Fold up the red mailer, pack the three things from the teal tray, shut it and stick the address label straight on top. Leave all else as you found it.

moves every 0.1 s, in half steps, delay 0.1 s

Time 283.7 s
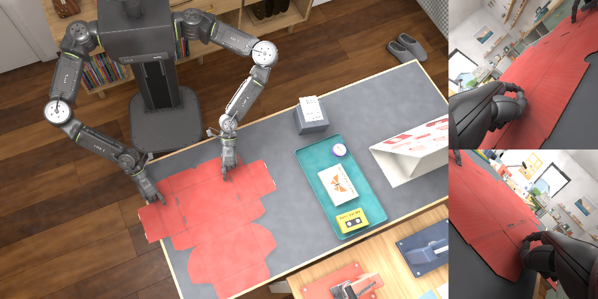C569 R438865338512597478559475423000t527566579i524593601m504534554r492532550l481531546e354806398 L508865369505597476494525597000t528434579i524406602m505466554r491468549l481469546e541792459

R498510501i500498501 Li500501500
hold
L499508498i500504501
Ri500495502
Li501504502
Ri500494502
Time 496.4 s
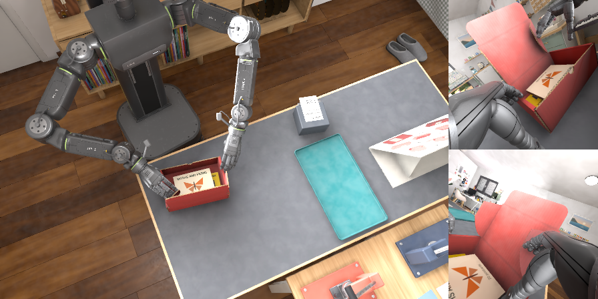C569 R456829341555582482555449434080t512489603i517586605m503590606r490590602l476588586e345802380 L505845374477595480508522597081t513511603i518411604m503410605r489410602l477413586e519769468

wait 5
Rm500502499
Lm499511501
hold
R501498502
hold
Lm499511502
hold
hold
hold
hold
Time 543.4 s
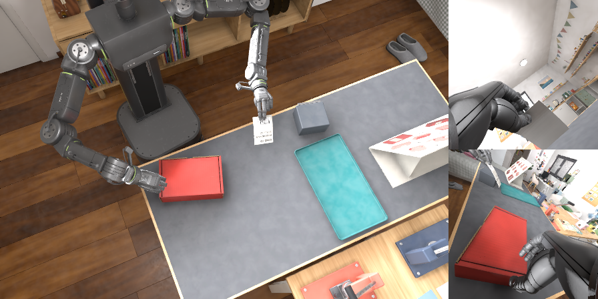C569 R443828344505598517597499476035t512516604i518564605m503563605r490564602l477566592e357806378 L538821406514547413492588546000t513465604i520455605m505456605r491465547l482465543e533802527

L394496430
L394496430502504499500
L394498430
L394498431500504500500
L396496431
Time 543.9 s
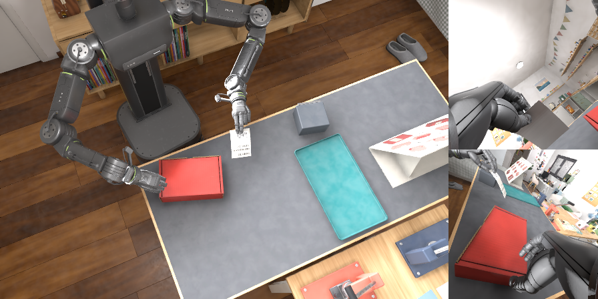C569 R443828344505598517597499476035t512516604i518564605m503563605r490564602l477566592e357806378 L516820391512547413493588547000t513465604i520455605m505456605r491465547l482465543e535804509

L396496431500504500500
L395496429
L394496430e468508388
L394496430499504498500e459508387
L394496431e451508390
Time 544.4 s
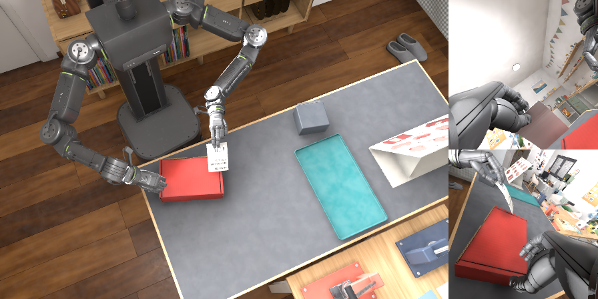C569 R443828344505598517597499476035t512516604i518564605m503563605r490564602l477566592e357806378 L495820376510547412494588547000t513465604i520455605m505456605r491465547l482465543e531808487

L399502434e446514399
L408512439500502500500e444516410
L427516455
L456512474
L482504492
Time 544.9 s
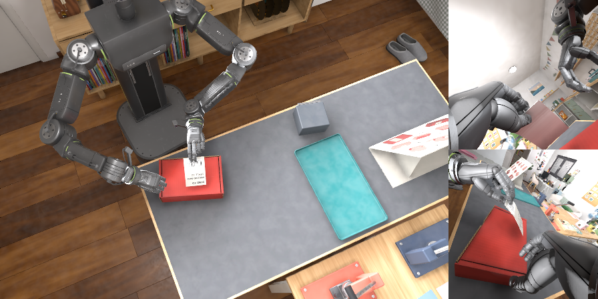C569 R443828344505598517597499476035t512516604i518564605m503563605r490564602l477566592e357806378 L475821362509547412496588547000t513465604i520455605m505456605r491465547l482465543e520810467

hold
hold
hold
hold
hold
L501498504
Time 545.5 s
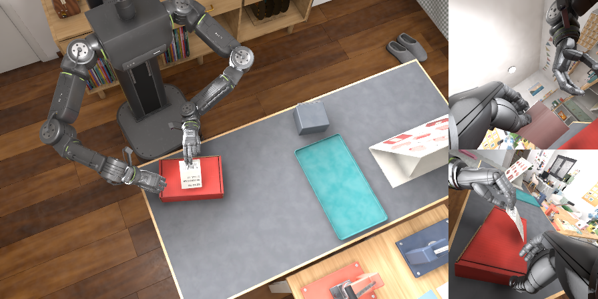C569 R443828344505598517597499476035t512516604i518564605m503563605r490564602l477566592e356806378 L473822360509547412496588547000t513465604i520455605m505456605r491465547l482465543e519811465

L503500503
Lt499494498r500499500
hold
L501498504
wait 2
L496510500500504500500
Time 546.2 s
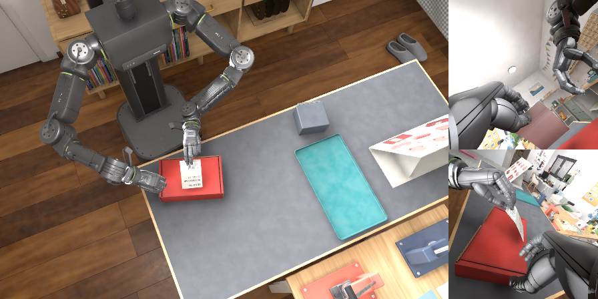C569 R443828344505598517597499476035t512516604i518564605m503563605r490564602l477566592e357806378 L473822361509547412496588547000t512465604i520455605m505456605r491464547l482465543e519811466

L493520498500506500500
L493532503500506500500
L494536513
L496538519
R504500505 L499538520
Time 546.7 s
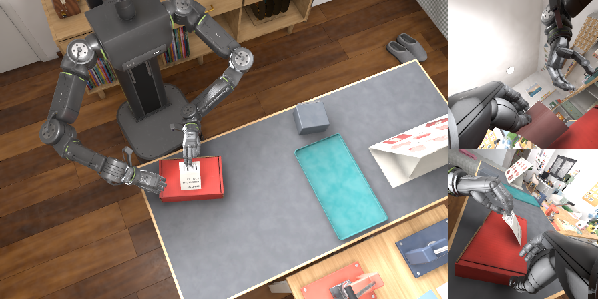C569 R443828344505598517597499476035t512516604i518564605m503563605r490564602l477566592e357806378 L472827361506547412497588547000t512465604i520455605m505456605r491464547l482465543e518813466

R529504508e523490493 L499540520
R557510510e546488491 L500540517
R580514512500502500500 L499542515
R589516515 L501538513
R587522516 L499528509
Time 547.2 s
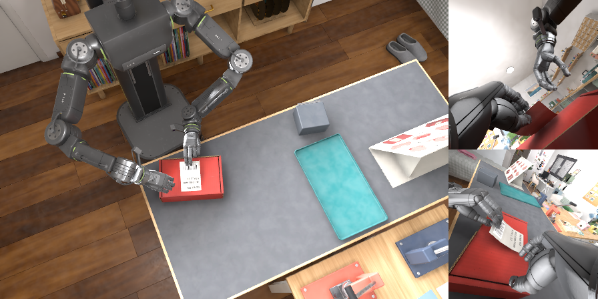C569 R452830345505598517597500475035t512516604i518564605m503563605r490564602l477566592e362804377 L472836364506547412497588547000t512465604i520455605m505456605r491464547l482465543e518818468

R580528514
R569540512
R556548511
R535550508 L499500503
R519542505
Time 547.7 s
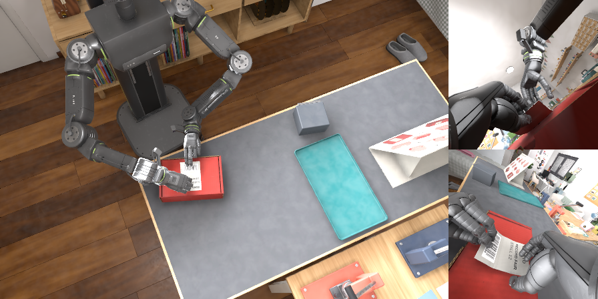C569 R467838347505598517597500475035t512516604i518564605m503563605r490564602l477566592e375807377 L472839365506547412497588547000t512465604i520455605m505456605r491464547l482465543e517820469

R508528503
hold
hold
R499508503501500502500m500502501
hold
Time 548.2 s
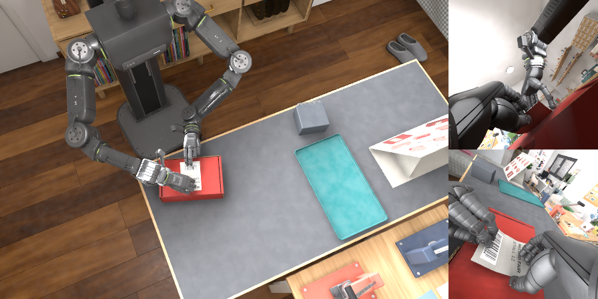C569 R468841347506598516597499475034t512516604i518564605m503562604r490563602l477566592e377809378 L472839365506547412497588547000t512465604i520455605m505456605r491464547l482465543e517821469

Rm500503502r499502501
Rm500504502 L501498502t500496499i500501500m500502499
Rr499503501 Lt500501500i500501500m500501500
Li500499500m500499500
Rm501505502 Lt500502500i500498500m500498500
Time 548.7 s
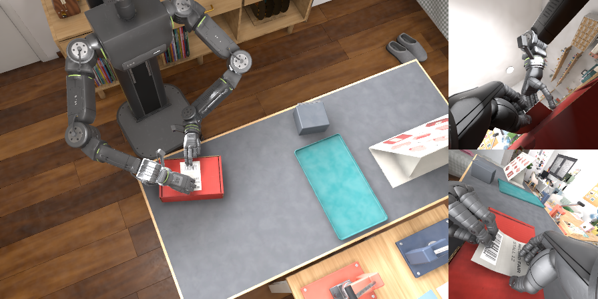C569 R468841347506599516597499475035t512516604i518564605m503562604r490563602l477566592e377809378 L472839365506547412497588547000t512466604i520455605m505456605r491464547l482465543e517821469

Rr499503501 Lt500502500i500497500m500497500
Lt500503500i500496500m500496500
Rm500505502r499503501 Lt500506500i500495500m500494500r500500501l500500501
Rm500506502 Lt500507500r500502505l501502503
Rr499504501 Lt500507500r500501504l500502504
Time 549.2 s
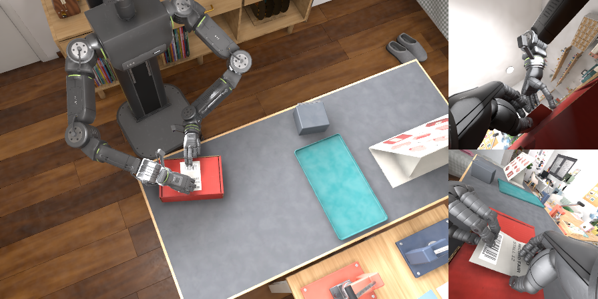C569 R468841347506599516597499475035t512516604i518564605m504562605r490563602l477566592e377809378 L472839365506547412497588547008t512471604i520450605m505450605r491464548l482465544e517821469

Lt500505500l500501502
Li500499500r500500502l500500501
Rm500506502 Ll501500501
Rm500507503 Lr500500502
Lt501499500r500500502l500500501
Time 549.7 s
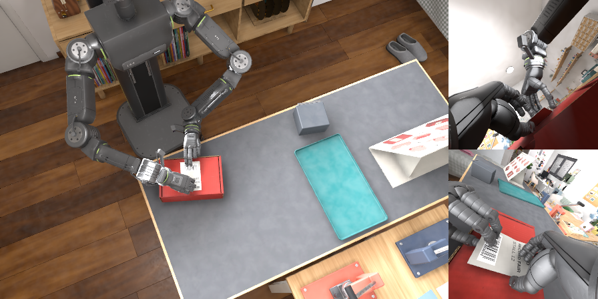C569 R468841347506599516597499475035t512515604i518564605m504563605r489564602l477566592e377809378 L472839365506547412497588547016t512477604i520448605m505448605r491466553l482467547e517821469

L501500508l500500501
Rm499507502 L499500520t501498500l500500501
L499498530r500500501l500500501
Rm499508502 L500498539t500498500l500500501
Rr500502500 L506494549
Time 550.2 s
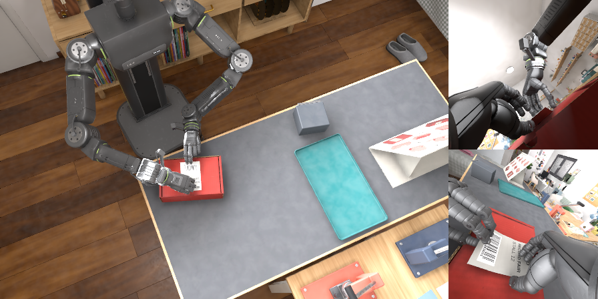C569 R468841347506599516597499475035t512515604i518564605m503563605r489565602l477566592e377809378 L471839368506547412497588547015t513475604i520448605m505448605r491466555l482467549e518821470

Rr501502500 L517490560r500501501l501500501e533488545
L531484574e541480561
Rm499508502 L539480586e547476576
Rr500500501 L538480577
L526486550
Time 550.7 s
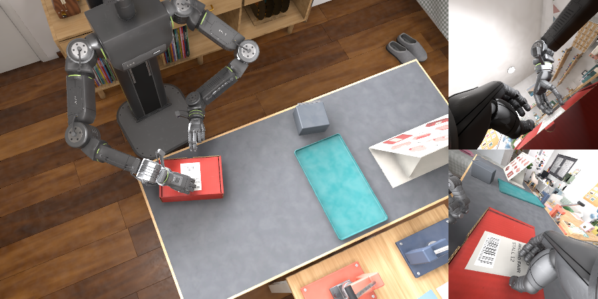C569 R468841347506599516597499475035t512515604i518564605m503563605r490566602l477566592e378809378 L476836382506547412497588547014t513474604i520448605m505448605r492466556l482467550e525818480

Rm500509502r500499500
Rm500508502 L504498505
hold
Rr500499500
hold
Rr500498500
L500500500
L500502500
hold
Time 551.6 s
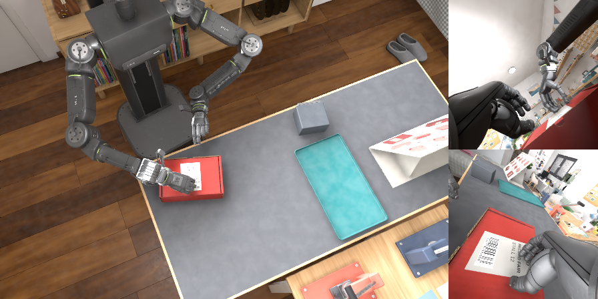C569 R468841347506599516597499475036t512515604i518564605m503564605r490564602l477566592e378809378 L478835386506547412497588547014t513474604i520448605m505448605r492466556l482467550e528817487

hold
L500500500
hold
Rr500499499
hold
R499498509
R496488519r500501500
R495488538
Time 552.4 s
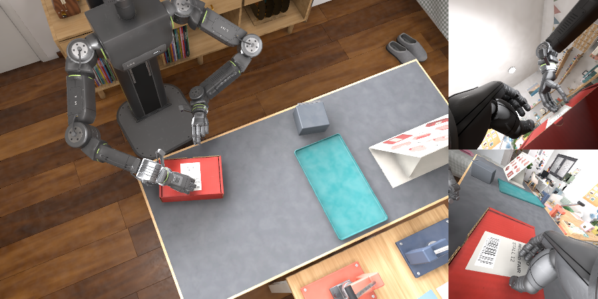C569 R468841348505599516597499475036t512515604i518564605m503566606r490563601l477566592e377809378 L478835386506547412497588547014t513474604i520448605m505448605r492466556l482467550e528817487

R494492552m500503501r500501501e478496498
R494504545m500496499
R496514527m500493498
R498516511
hold
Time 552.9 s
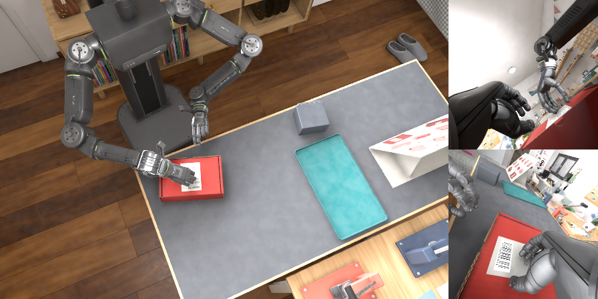C569 R468841355505599516597499475037t512515604i518564605m503566606r490564602l477566592e374809377 L479835386506547412497588547014t513474604i520448605m505448605r492466556l482467550e528817487

R498496505m500498500
R495486515
R494486530m501498500
R494490545
R495504538
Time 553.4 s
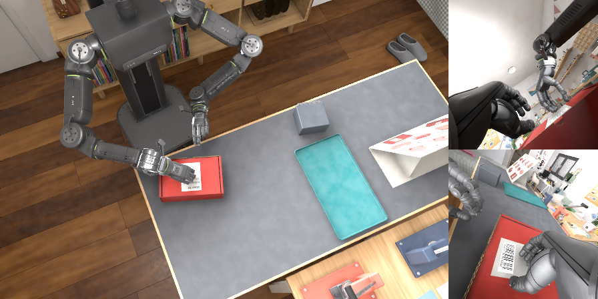C569 R467840357505598517597500475035t512515604i518564605m503563605r490564602l477566592e373809377 L479835386506547412497588547014t513474604i520448605m505448605r492466556l482467550e528817487

R497516525
hold
Rm499500500
R498494505
R497484510m499501500
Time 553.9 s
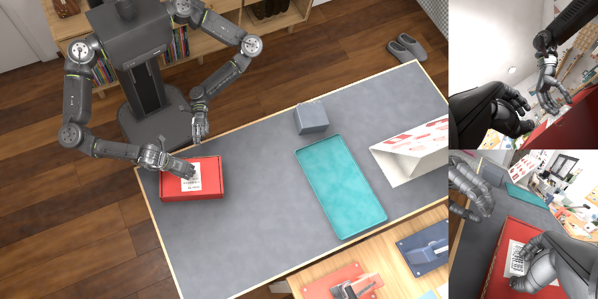C569 R467842361505598517597499475035t512515604i518564605m503563605r490564602l477566592e371810378 L479835386506547412497588547014t513474604i520448605m505448605r492466556l482467550e528817487

R497484525
R495490538
R497504536
R496516523
R499516509
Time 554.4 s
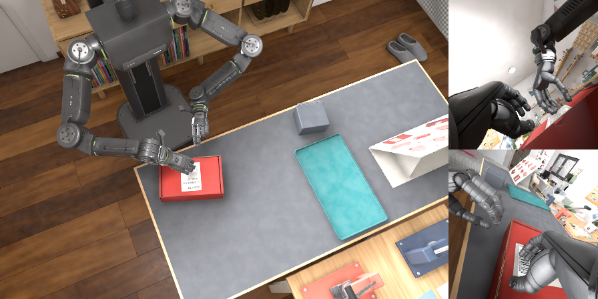C569 R467840366505598517597500475036t512515604i518564605m503564605r490564602l477566592e369810378 L479835386506547412497588547014t513474604i520448605m505448605r492466556l482467550e528817487

Rm501500500
R499504503
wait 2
R487474511t500496500i500503500m500503501r499504500l500503500 L521480511t499504500i500496500m500496500
R471446520t500491500i500509500m500510500r499509500l500509500 L547460521t499509500i500491500m500490500
R451428534t500486500i500514500m500515500r500515500l500512498 L565444529t500514500i500486500m500485500
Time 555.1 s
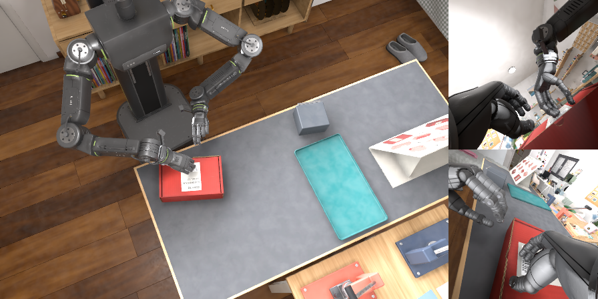C569 R466842367505598517597500475037t512515604i518564605m504564605r490565602l477567592e369811378 L479835386506547412497588547015t513475604i520447605m505447605r492466556l482467550e528816487

R434430545t500486500i500513500m500514500r500514500l500511497e439466498 L566440532t500517500i500483500m500483500
R421440552m500508500r500508500 L548456524t500515500i500485500m500485500
R415446552 Lm500491500
R411450554l500502499
R415454552i500501500
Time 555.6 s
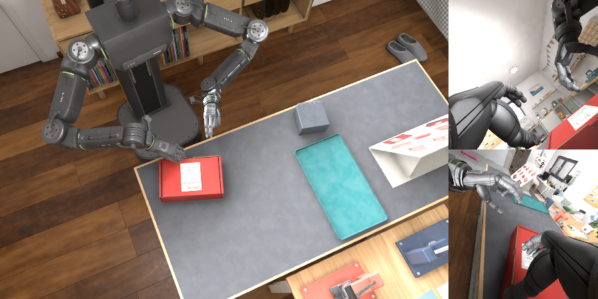C569 R454829375505599516597499475069t512498604i518580605m504581605r489581602l477581590e356805378 L490825391506547412497588547057t512495604i520425605m505425605r492466556l482467550e533809498

R438466539
hold
hold
hold
hold
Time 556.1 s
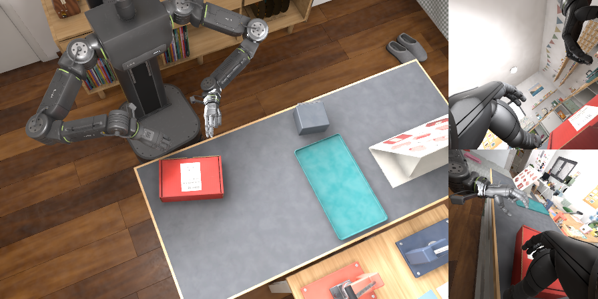C569 R442822382505598517597499475070t512498604i518581605m504581605r489581602l477580590e346802380 L491825391506547412497588547060t512497604i520424605m505424605r492466556l482467550e533809498

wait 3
R500498504 L499498503
L497498503
hold
hold
R499498503
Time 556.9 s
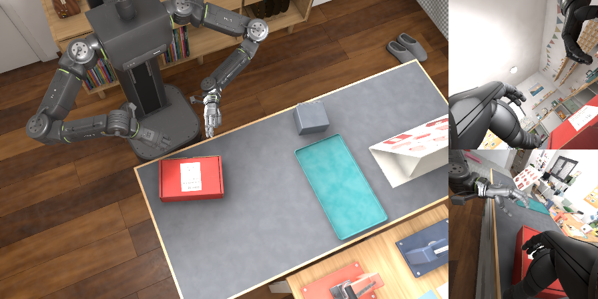C569 R443822382505598517597500475070t512498604i518581605m504581605r489581602l477580590e346802380 L490825391506547412497588547060t512497604i520424605m505424605r492466556l482467550e533809498

hold
hold
hold
hold
hold
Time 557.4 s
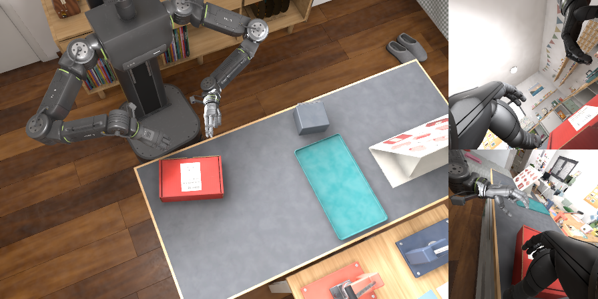C569 R443822382505598517597500475070t512498604i518581605m504581605r489581602l477580590e346802380 L490825391506547412497588547060t512497604i520424605m505424605r492466556l482467550e533809498

hold
hold
hold
hold
hold
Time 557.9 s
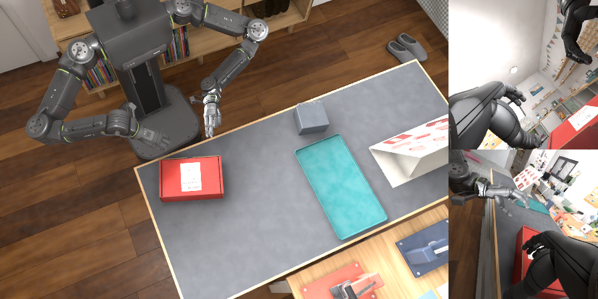C569 R443822382505598517597500475070t512498604i518581605m504581605r489581602l477580590e346802380 L490825391506547412497588547060t512497604i520424605m505424605r492466556l482467550e533809498

done
